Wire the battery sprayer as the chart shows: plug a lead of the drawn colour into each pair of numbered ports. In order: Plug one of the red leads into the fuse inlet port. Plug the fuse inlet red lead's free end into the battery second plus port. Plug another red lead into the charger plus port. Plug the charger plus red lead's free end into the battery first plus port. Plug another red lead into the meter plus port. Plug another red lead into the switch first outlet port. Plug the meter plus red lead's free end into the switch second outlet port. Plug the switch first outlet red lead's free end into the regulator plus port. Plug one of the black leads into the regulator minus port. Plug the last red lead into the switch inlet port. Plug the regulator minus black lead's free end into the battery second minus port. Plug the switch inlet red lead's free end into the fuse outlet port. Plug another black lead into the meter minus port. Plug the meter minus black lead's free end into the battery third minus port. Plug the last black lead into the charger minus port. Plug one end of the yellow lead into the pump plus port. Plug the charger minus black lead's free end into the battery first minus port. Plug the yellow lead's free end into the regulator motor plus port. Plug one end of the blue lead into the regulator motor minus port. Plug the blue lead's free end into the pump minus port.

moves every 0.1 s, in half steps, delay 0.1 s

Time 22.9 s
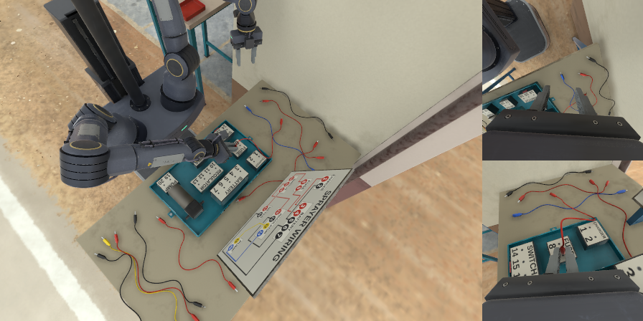C568 R506718350562569538553500415010e418629295 L515684428506598480596500529050e439604458

R496504500502500499500
R497506502
R498506501
R498508501
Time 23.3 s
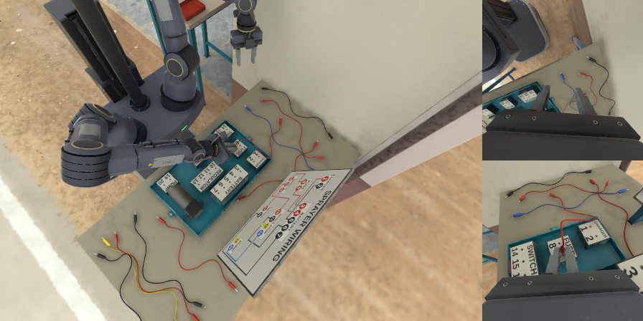C568 R506720350562568539553500415010e419628296 L515684428506598480596500529050e439604458

R498508501
R497510499
hold
hold
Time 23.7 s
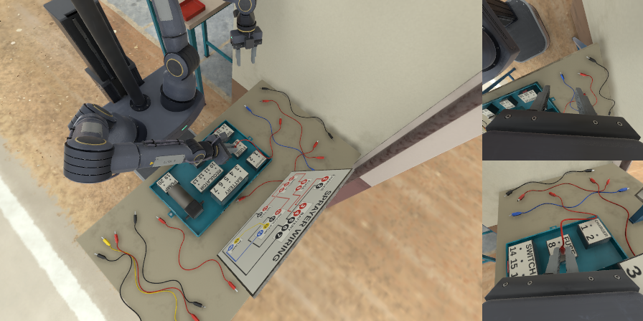C568 R506721350562568539553500415010e421628298 L515684429506598480596500529050e439604458

hold
hold
R498510501
R498520501e523488528
